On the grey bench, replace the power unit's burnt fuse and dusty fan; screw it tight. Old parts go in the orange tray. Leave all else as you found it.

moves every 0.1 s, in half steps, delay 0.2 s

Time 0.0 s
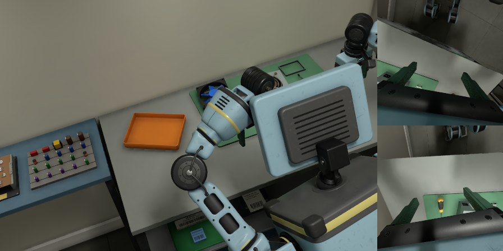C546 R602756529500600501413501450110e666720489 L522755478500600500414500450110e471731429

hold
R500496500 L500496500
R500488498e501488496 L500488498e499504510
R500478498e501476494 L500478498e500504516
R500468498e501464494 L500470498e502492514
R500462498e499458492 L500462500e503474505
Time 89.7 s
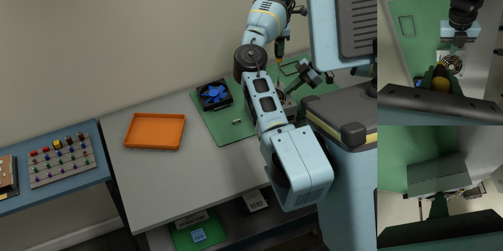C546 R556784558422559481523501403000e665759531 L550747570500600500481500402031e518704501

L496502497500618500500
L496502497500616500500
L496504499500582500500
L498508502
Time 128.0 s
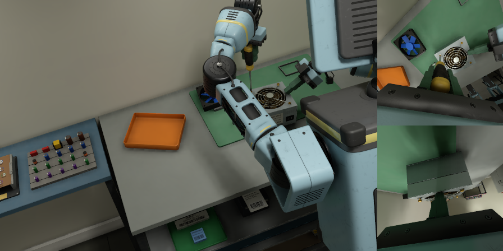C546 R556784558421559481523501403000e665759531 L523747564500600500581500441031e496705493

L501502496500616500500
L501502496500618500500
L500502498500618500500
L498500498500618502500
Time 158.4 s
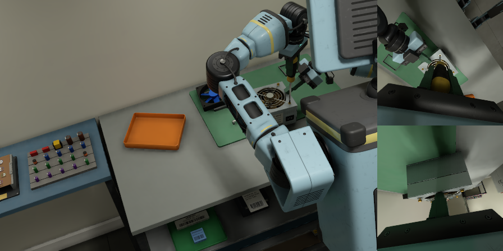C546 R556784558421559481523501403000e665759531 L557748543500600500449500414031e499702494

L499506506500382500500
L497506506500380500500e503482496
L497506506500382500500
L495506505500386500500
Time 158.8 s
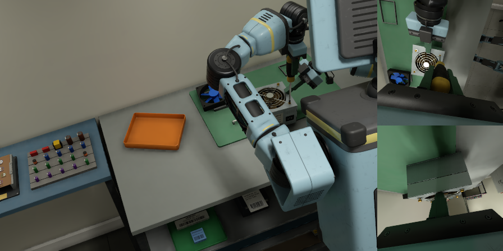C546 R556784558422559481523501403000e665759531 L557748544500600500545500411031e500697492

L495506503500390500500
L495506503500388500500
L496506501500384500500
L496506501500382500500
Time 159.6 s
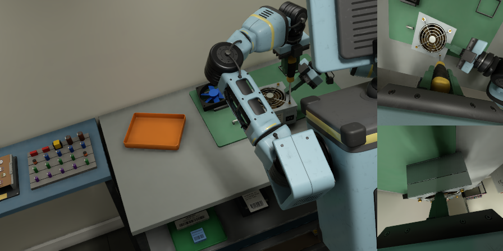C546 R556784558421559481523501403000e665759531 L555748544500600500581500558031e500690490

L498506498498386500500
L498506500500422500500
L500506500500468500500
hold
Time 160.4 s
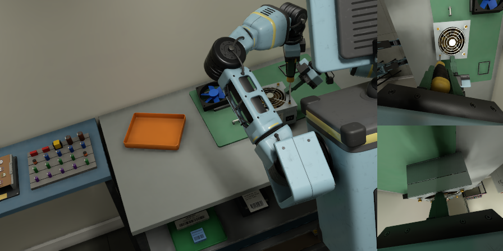C546 R556784558421559481523501403000e665759531 L555748543500600500504500600031e501686488

L499496506500592500500
L501500506500614500500e499520510
L501502506500618500500
L503500505502618500500
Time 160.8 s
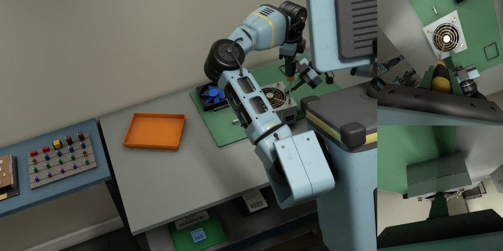C546 R556784558422559481523501403000e665759531 L555747544500600500549500587031e500688489

L501502504502616500500
L504500503500618500500
L504500503500618500500e501514506
L504500503500618500500
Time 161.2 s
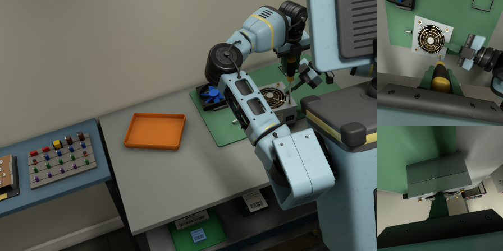C546 R556784558422559481523501403000e665759531 L556747544500600500600500507031e500694491

L504500501502618500500
L504502499500618500500
L502500498500618500500
L502500498500618500500e499512504
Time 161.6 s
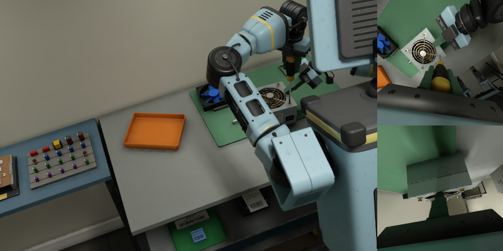C546 R556784558422559481523501403000e665759531 L557747544500600500576500435031e500697492

L500500498500618500500
L500500498500616500500
L500500498500618500500
L498502498500618500500e498510502
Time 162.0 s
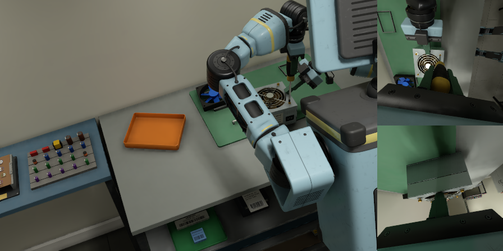C546 R556784558421559481523501403000e665759531 L557747543500600500497500400031e499700493

L498502498500618500500
L498500498500618500500
L496500497500616500500
L494500499500616500500
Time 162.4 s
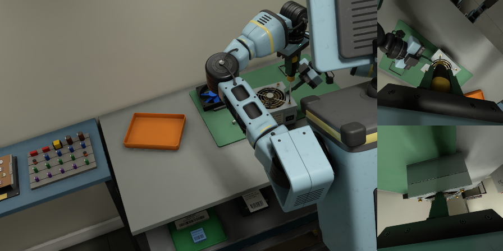C546 R556784558422559481523501403000e665759531 L557747543500600500421500439031e499703494

L496502501500610500500e496508499
L498506502500568500500
L500508502500516500500
L500506502500456500500
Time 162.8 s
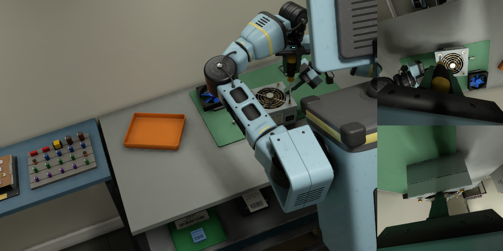C546 R556784558421559481523501403000e665759531 L556748542500600500401500516031e498706494

L502506502500408500500
L503504505500386500500
L503504505500380500500e504484499
L501504506500380500500
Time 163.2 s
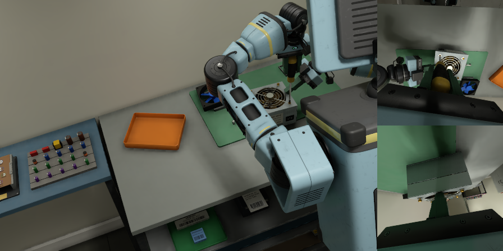C546 R556784558422559481523501403000e665759531 L556748542500600500403500474031e498706494

L501506506500380500500
L501506506500382500500
L499506506500382500500
L499506508500384500500e503484496
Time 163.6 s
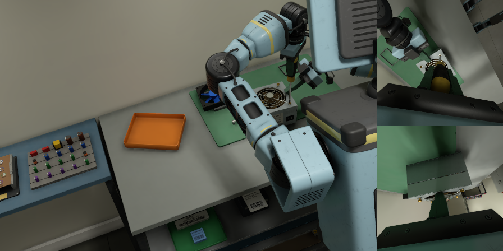C546 R556784558422559481523501403000e665759531 L557748543500600500460500409031e499703494

L497506508500382500500
L497506506500382500500
L497506506500382500500
L495506505500382500500
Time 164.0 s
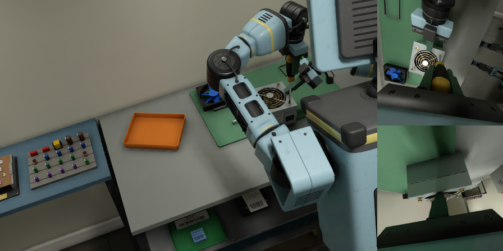C546 R556784558422559481523501403000e665759531 L557748544500600500545500411031e500700493

L495506503500380500500e501480494
L495506503500382500500
L496506501500382500500
L496506501500382500500
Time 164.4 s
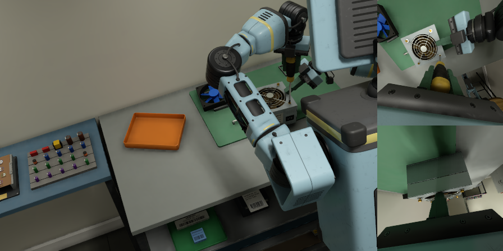C546 R556784558422559481523501403000e665759530 L556748544500600500598500478031e500697492

L496506499498382500500
L496506499498380500500e505476493
L498506498498384500500
L500506498500382502500
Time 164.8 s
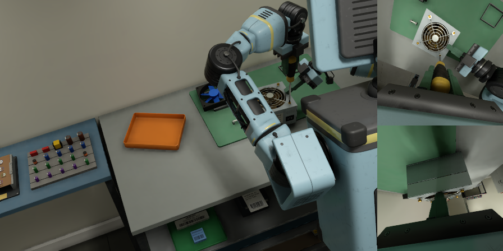C546 R556784558421559481523501403000e665759531 L555748544500600500571500570031e500691490

L500506498500390502500
L500506500498432500500
L498506502500476500500
L500506502500496500500
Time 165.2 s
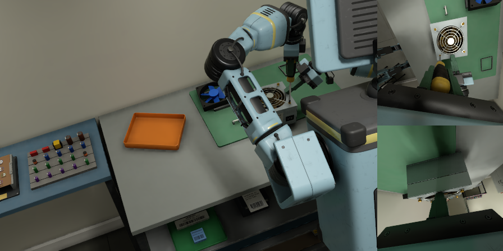C546 R556784558421559481523501403000e665759531 L555748543500600500509500600031e501688489

hold
L500504502
L500500502
L500496502500510500500
L499496504500550500500
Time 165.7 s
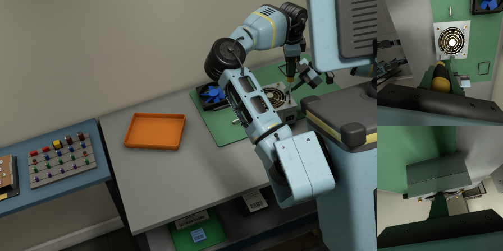C546 R556784558421559481523501403000e665759531 L555748543500600500504500600031e501687489

L499498506500594500500
L499500506500614500500
L501498506500616500500e499514506
L501500504500616500500
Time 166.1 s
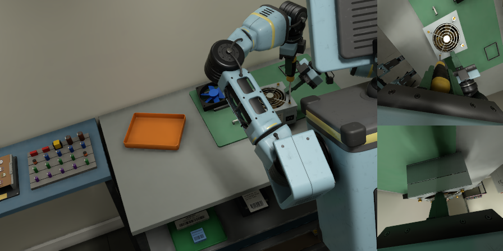C546 R556784558422559481523501403000e665759531 L555747544500600500559500581031e500691490

L504500503502618500500
L504502503500616500500
L504500503500618500500
L504500503500618500500
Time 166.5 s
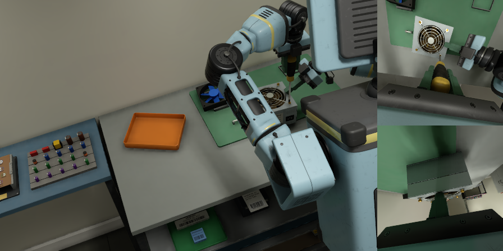C546 R556784558422559481523501403000e665759531 L555747544499600500599500517031e500693491

L504500501500618500500
L504500501500618500500e499514504
L502502498500616500500
L502500498500616500500
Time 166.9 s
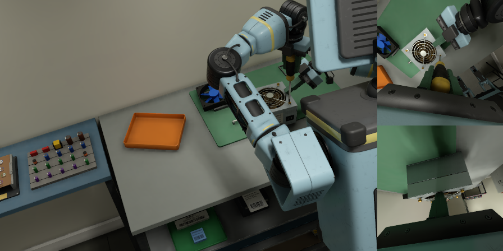C546 R556784558422559481523501403000e665759531 L556747544500600500576500435031e500698493

L500500498500618500500
L500500498500618500500e498510502
L500500498500616500500
L501502496500618500500
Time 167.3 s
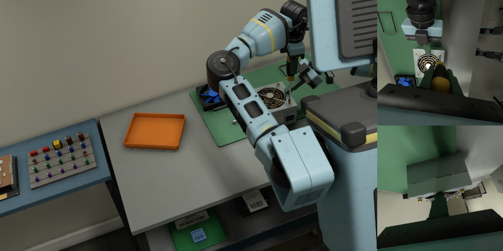C546 R556784558421559481523501403000e665759531 L557747543500600500487500401031e499702494

L498502498500618500500
L496500497500618500500e496506499
L496500497500618500500
L496500499500618500500
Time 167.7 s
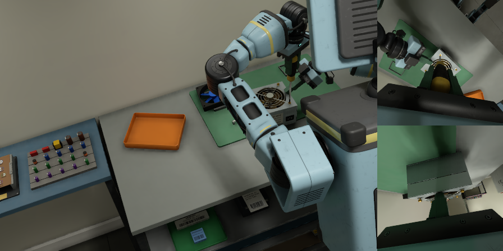C546 R556784558421559481523501403000e665759531 L557747543500600500421500439031e499704494

L494502501500610500500
L496506501500568500500
L500508502500516500500
L502508502500454500500
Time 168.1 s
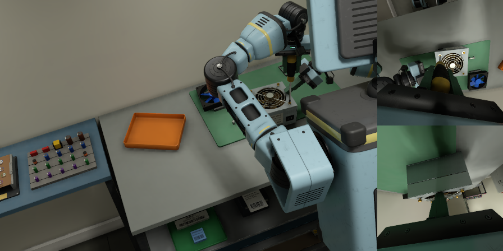C546 R556784558421559481523501403000e665759531 L556747542500600500401500515031e498706494

L504506503500408500500
L503506505500386500500e502486498
L503506507498380500500
L501506506500380500500
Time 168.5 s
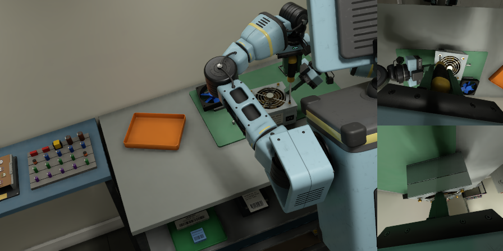C546 R556784558422559481523501403000e665759531 L557748542500600500407500464031e498705494

L501506506500382500500
L501506506500380500500
L499506506500380500500e501484496
L499506506500380500500
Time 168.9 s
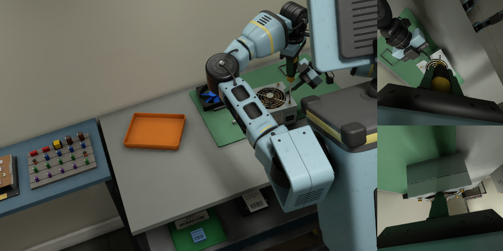C546 R556784558422559481523501403000e665759531 L557748543500600500458500409031e499704494

L497506508500380500500
L497506508500380500500
L497506506500380500500
L495506505500380502500
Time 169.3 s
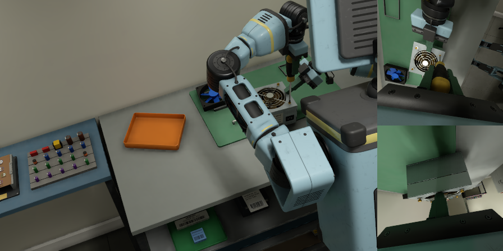C546 R556784558421559481523501403000e665759531 L557748544500600500544500410031e499701493

L495506503500380502500e501480494
L495506503500380500500
L496506501500382500500
L496506501500380500500
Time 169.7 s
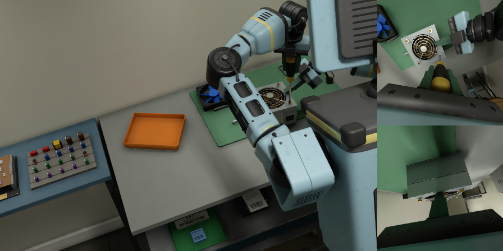C546 R556784558421559481523501403000e665759531 L556748544500600500598500478031e500698492

L496506499500380500500e501478492
L496506499500380500500
L496506499498380500500
L498506500498382500500
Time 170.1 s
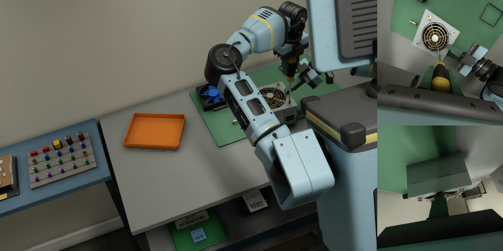C546 R556784558422559481523501403000e665759531 L555748544500600500579500561031e499693491

L500506498500388502500
L500506498500428502500
hold
hold
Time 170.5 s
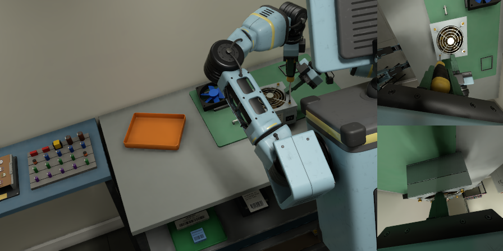C546 R556784558422559481523501403000e665759531 L555748543500600500507500600031e500689489

L498506502500498500500
hold
hold
L500500502
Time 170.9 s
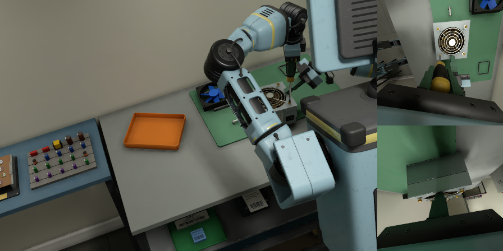C546 R556784558422559481523501403000e665759531 L555748543500600501505499600031e500689489

L499496504498508500500
L499496504500548500500e502502502
L499498504500592500500
L501498506500612500500
L501500506500616500500
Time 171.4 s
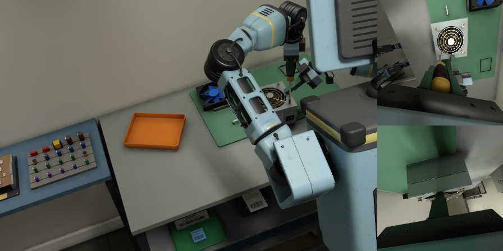C546 R556784558421559481523501403000e665759531 L555747543500600500520500598031e500689489

L501500506502618500500
L501500504502618500500e499514506
L504500503500618500500
L504502503500616500500
